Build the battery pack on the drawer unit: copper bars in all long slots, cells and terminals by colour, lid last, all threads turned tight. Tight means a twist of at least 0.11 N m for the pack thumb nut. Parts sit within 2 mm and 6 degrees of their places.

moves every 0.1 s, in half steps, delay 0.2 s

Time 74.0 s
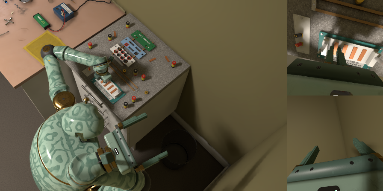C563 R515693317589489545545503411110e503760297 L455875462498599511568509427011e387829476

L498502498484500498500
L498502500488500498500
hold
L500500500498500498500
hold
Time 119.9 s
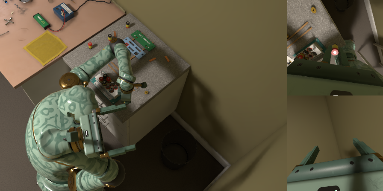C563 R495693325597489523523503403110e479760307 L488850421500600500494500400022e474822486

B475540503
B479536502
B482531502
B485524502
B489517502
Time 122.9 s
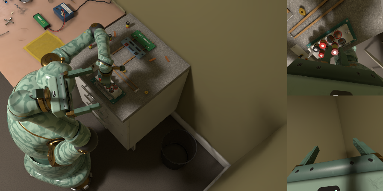C563 R472693352596489524525503403110e455760335 L463862449500600500497500400022e446830515

L499504498
L500506500
L500506500
L498504501
hold
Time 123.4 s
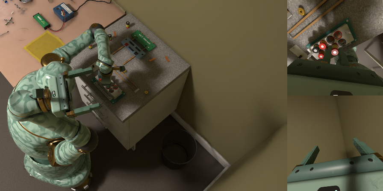C563 R472693352596489524525503403110e455760335 L463863449500600500497500400022e446831516

hold
hold
L500512500
L500524500
L497522499
L497512499
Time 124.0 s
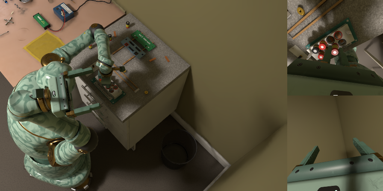C563 R472693352596489524525504403110e455760335 L463865449500600500497500400022e446832516

L500504500
L500502500500500500510
L498500501500500500506
hold
hold
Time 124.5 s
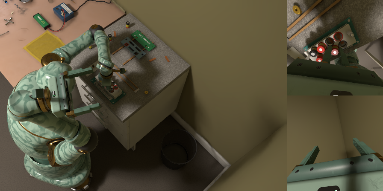C563 R472693352596489524525503403110e455760335 L463868449500600500497500400024e445834516

L499496498
L500482500
L499468503
L498468513
L499478532500500500508
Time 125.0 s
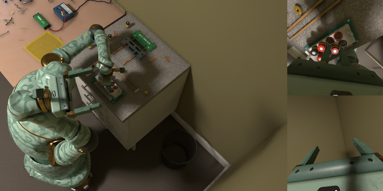C563 R472693352596489524525503403110e456760335 L463866450500600500497500400028e445833516

L498488565
L496496593
L494498613
L495498621
L494500624
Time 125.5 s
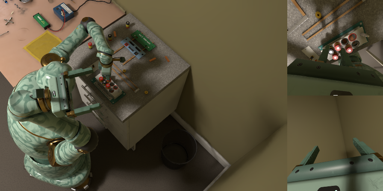C563 R472693352596489524525503403110e456760335 L463862465500600499497499400036e433829525

L494502624503500501500
L495500625
L495500627
L495500625
L497500625
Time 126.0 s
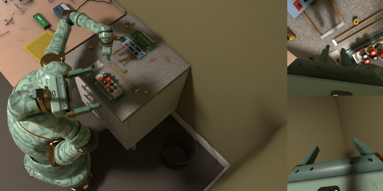C563 R472693352596489524525503403110e456760335 L461862499500600499497499400036e405827535

L497500625
L496502623
L495502604
L497502578
L499508545
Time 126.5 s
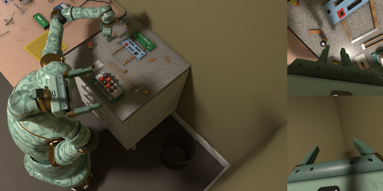C563 R472693352596489524525503403110e456760335 L460862531500600499497499400036e391827536

L501514521
L500512506
hold
L499500498502500499500
hold
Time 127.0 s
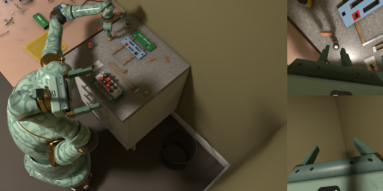C563 R472693352596489524525503403110e455760335 L460865540500600499497499400036e390828536

L500498500
L500500500500500500497
L503510497500500500497
L504520494
L504526494
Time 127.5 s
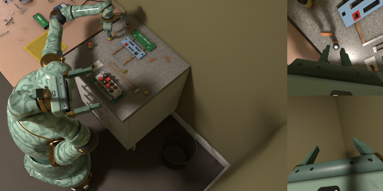C563 R472693352596489524525503403110e455760335 L460865540500600500497500400033e390828536

L501526497
L500518500
L500510500
L500506500
L500504500500500500485
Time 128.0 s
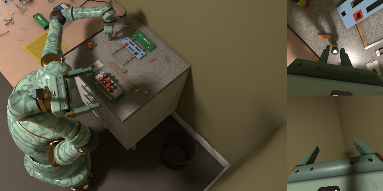C563 R472693352596489524525503403110e455760335 L461871539500600500497500400033e390829536

hold
hold
hold
hold
hold
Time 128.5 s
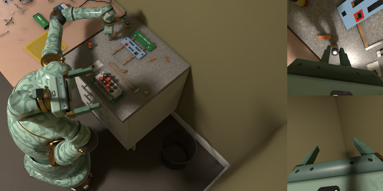C563 R472693352596489524525503403110e455760335 L461872539500600500497500400022e390829536

L499494498
L498480494500500500494
L500466487
L502462465
L505466437
L509472407
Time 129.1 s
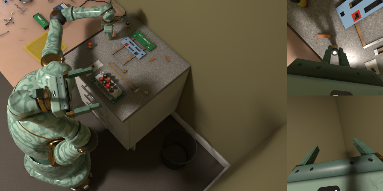C563 R472693352596489524525503403110e456760335 L461868538500600500497500400022e390828536

L511474385
L512476374
L509476373
L509476373
L511476373e586490484
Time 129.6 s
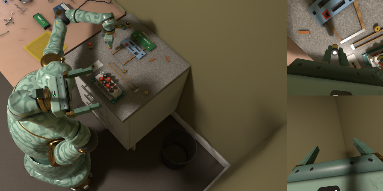C563 R472693352596489524525503403110e455760335 L464861513500600501497501400022e399827536

L511478373
L511478373
L511486373
L510494375
L508500395
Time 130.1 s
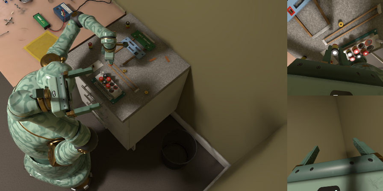C563 R472693352596489524525503403110e455760335 L466855480500600501497501400022e423825530

L507502419
L504510452497500499500e535502472
L503522478e510508492
L500528494
L499528498
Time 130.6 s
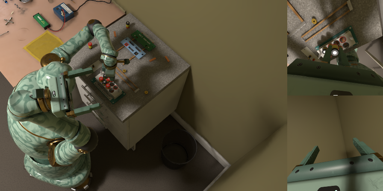C563 R472693352596489524525504403110e455760335 L469855455500600501497501400022e443825518

L499518498
hold
hold
L498498501
hold
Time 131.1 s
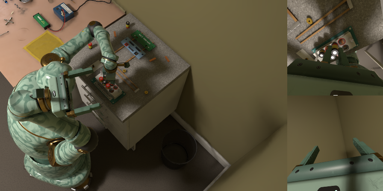C563 R472693352596489524525504403110e456760335 L469861454500600500497500400022e443829518

L498502501
L500506500
L500506500
L500506500
L498506501
L498506501
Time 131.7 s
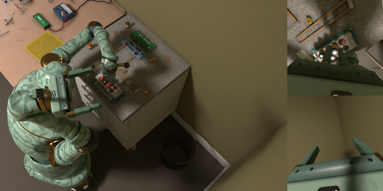C563 R472693352596489524525503403110e455760335 L469862454500600500497500400022e443829518

hold
L499500498
hold
hold
L498512501
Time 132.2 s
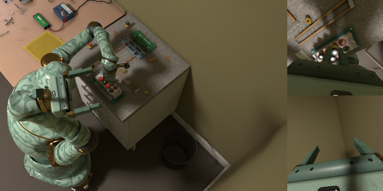C563 R472693352596489524525503403110e455760335 L469864454500600500497500400022e443830518

L498524501
L498524501
L500512500
L499504498
L499502498500500500510
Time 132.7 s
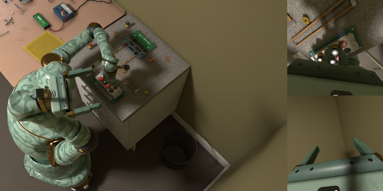C563 R472693352596489524525503403110e455760335 L469868455500600500497500400022e442833518

L500500500500500500506
hold
hold
L497496499
L497482499
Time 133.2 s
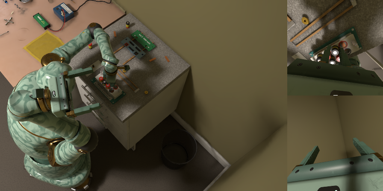C563 R472693352596489524525503403110e455760335 L469868455500600500497500400028e442833518

L498468501
L501468504
L502476512500502500508
L505488537500506500500
L508496563500508500500
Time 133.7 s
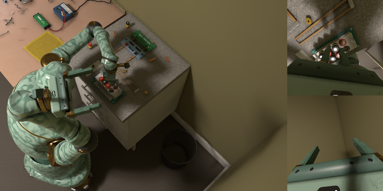C563 R472693352596489524525503403110e455760335 L469863455500600500497500400028e443830518

L513500593500512500500
L518498615500516500500
L520500625502516499500
L519500627502516499500
L519500627502516499500
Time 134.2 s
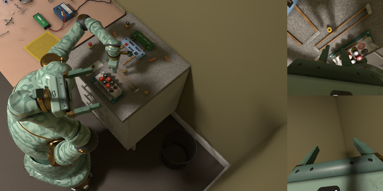C563 R472693352596489524525503403110e456760335 L473862478500600500486499401036e428827528

L521500628502518499500
L521500628503518501500
L519500629503516501500
L519500629502516499500
L519500629502518499500
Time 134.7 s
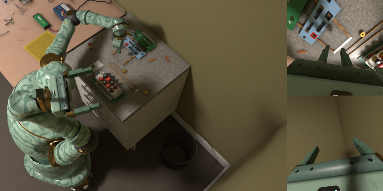C563 R472693352596489524525503403110e455760335 L478862512499600499470499404036e412824534

L521500628502518499500
L521500628502516499500
L521500627504516499500
L519500623504516501500
L519498604504514501500
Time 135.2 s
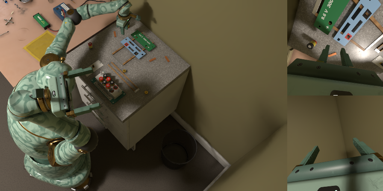C563 R472693352596489524525503403110e455760335 L483863546500600498456499410036e413822533

L514500580502510499500
L508506546502506499500
L505512519
L502510506
L502504499502502499500
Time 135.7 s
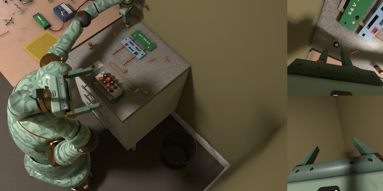C563 R472693352596489524525503403110e455760335 L487864567500600499448499415036e427820528

hold
L500498500
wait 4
L499498498
hold
L499496498
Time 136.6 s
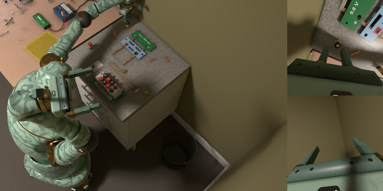C563 R472693352596489524525503403110e455760335 L487865568500600500447500415036e428820528

hold
L500498500
hold
L501502496
L503508490
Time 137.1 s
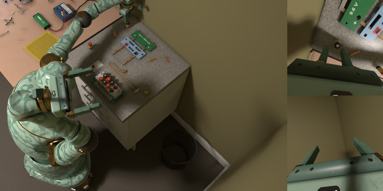C563 R472693352596489524525503403110e455760335 L487865567500600500447500415036e428820527

L506514487
L506520487
L503522490
L499520496
L497516499
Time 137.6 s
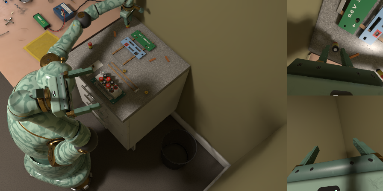C563 R472693352596489524525503403110e455760335 L488868565500600500447500415036e427822528

L500510500
L500506500
hold
hold
L499500498500500500482
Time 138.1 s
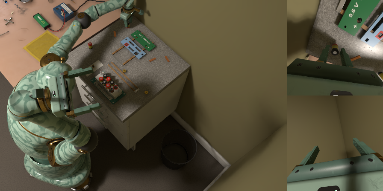C563 R472693352596489524525503403110e455760335 L488872565500600500447500415036e426824529

hold
hold
hold
L498498501500500500494
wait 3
L499482496
L498466488500498500500
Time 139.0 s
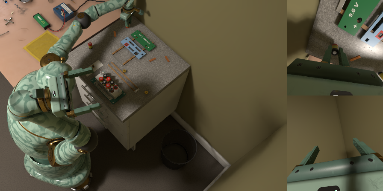C563 R472693352596489524525503403110e456760335 L488872565500600500447500415022e426824529

L493466464500496500500
L490476438500492500500
L484482410500488500500
L481482390497486499500
L480484380497486499500
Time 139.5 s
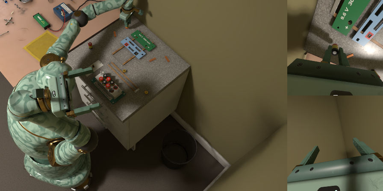C563 R472693352596489524525503403110e455760335 L487866558500600501450500414022e421822531

L478484376498486501500
L478484376498484501500
L477484374498484501500
L477484374496484501500
L480484375496484501500
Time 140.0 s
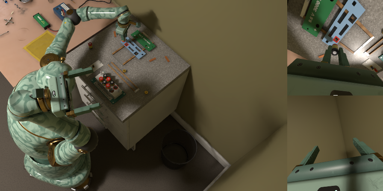C563 R472693352596489524525503403110e455760335 L482862527500600501462501408022e412823534

L480484375498484501500
L478484376498486501500
L478484376498486501500
L480484375498484501500
L479484373498484501500
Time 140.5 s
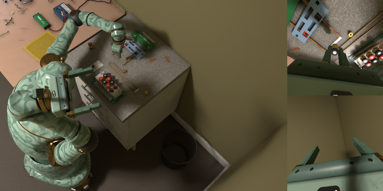C563 R472693352596489524525503403110e455760335 L477858494500600501475501403022e419823532

L477486374498484501500
L478490376498486501500e591514441
L480496382498486501500
L482500398498488501500
L486500420497490499500
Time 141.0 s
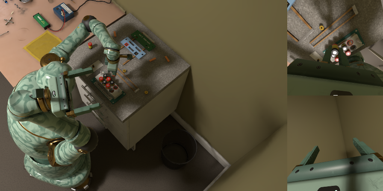C563 R472693352596489524525503403110e455760335 L471854461500600501489501401022e439824521

L491510452e528502471
L496522478498498501500e509506490
L497528492
L499528498
L500518500
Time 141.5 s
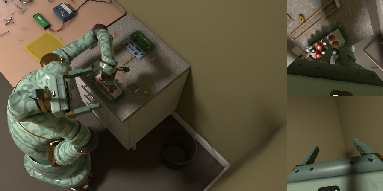C563 R472693352596489524525504403110e455760335 L469857444500600500496500400022e451826510

hold
hold
hold
L498502501
L498504501
L499506498
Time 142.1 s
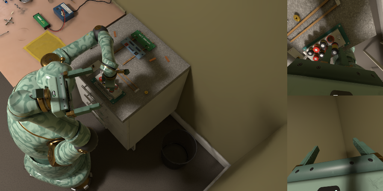C563 R472693352596489524525503403110e455760335 L469861444500600500496500400022e451829510

L499506498
L500506500
L498504501
L498502501
hold
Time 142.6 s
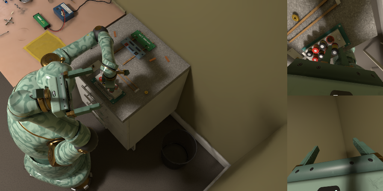C563 R472693352596489524525503403110e455760335 L469863444500600500496500400022e451830510

hold
L499512498
L499526498
L498524501
L498512501
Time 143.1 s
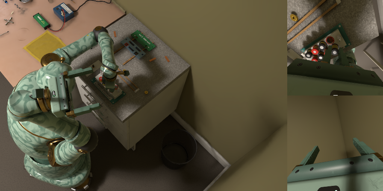C563 R472693352596489524525503403110e455760335 L469865444500600500496500400022e451831510

L500504500
L499502498500500500510
L500502500500500500506
hold
hold
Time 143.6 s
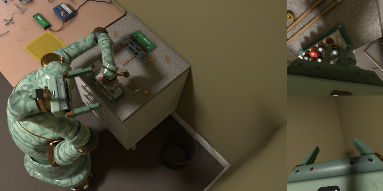C563 R471693352596489524525503403110e455760335 L469868444500600500497500400032e451833511

L497494499
L497480499
L498466501
L494460513
L485462529500500500508
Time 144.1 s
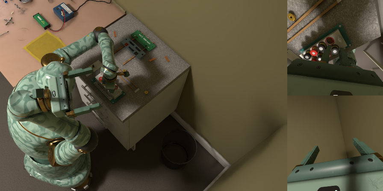C563 R472693352596489524525503403110e455760335 L469866444500600500497500400028e451832511

L473468555
L461478580
L453488598
L449496606
L447498607
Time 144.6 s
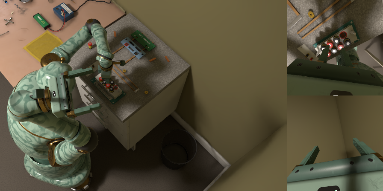C563 R472693352596489524525503403110e456760335 L462858458500600500496500400036e441826520

L447500607
L448502608
L448506608
L448510608
L446510609
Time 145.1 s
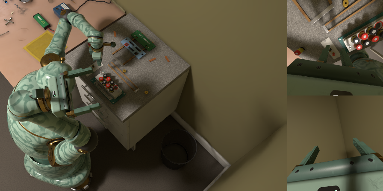C563 R472693352596489524525503403110e456760335 L448858486500600499496499400036e405826535

L447510611
L449510606
L456510589
L468510569
L482518543
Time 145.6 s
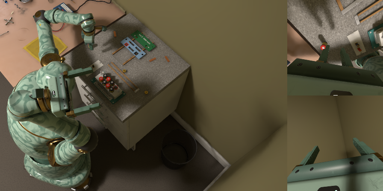C563 R471693352596489524525503403110e455760335 L435860514500600499497499400036e370826533

L490524519
L496516506
hold
hold
L503518501
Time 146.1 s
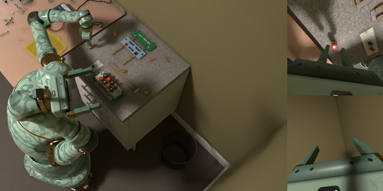C563 R472693352596489524525503403110e455760335 L431865522500600499496499400036e361826529

L503534503
L501534504
L500522500
L499512498
L500504500502500499482
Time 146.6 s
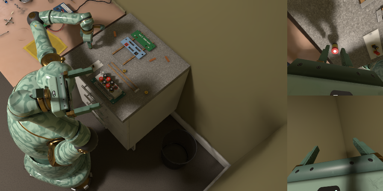C563 R472693352596489524525503403110e455760335 L432871523500600500496500400036e361826529

hold
hold
hold
L499496498500500500494
L501482496e503508503
L505466490
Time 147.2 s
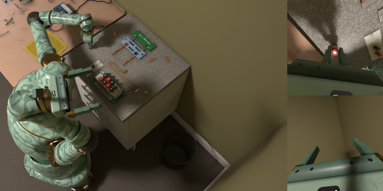C563 R472693352596489524525503403110e455760335 L432872523500600500496500400022e361826529

L517452470
L531448444
L547452419
L555460401
L561466393
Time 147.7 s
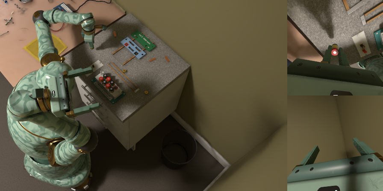C563 R471693352596489524525503403110e456760335 L437861514500600501497501400022e368826532

L562466390
L561464388e654488491
L561466388e654480472
L564478389
L564494389
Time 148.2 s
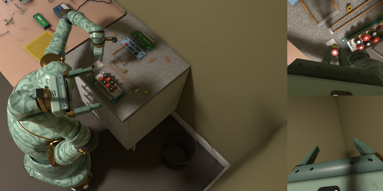C563 R472693352596489524525503403110e455760335 L453852485500600501496501400022e405825535

L562506390
L561512393e608496429
L552514409
L539514431
L524524459
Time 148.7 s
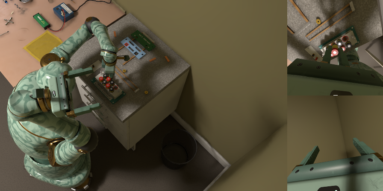C563 R472693352596489524525504403110e455760335 L470852457499600501496501400022e441822520

L511536483497498499500
L502538495
L500532500
L500518500
hold
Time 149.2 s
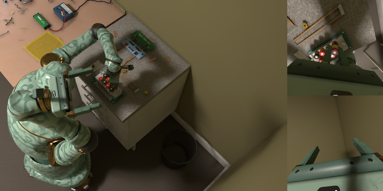C563 R472693352596489524525503403110e456760335 L474860449500600500497500400022e449827512

hold
hold
L500502500
L500504500
L499506498
L497506499
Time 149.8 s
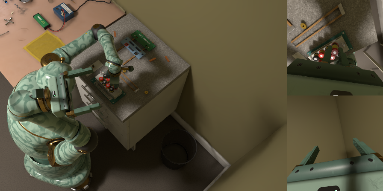C563 R472693352596489524525503403110e456760335 L474862449500600500497500400022e449829513

L498506501
L500504500
L500502500
hold
hold
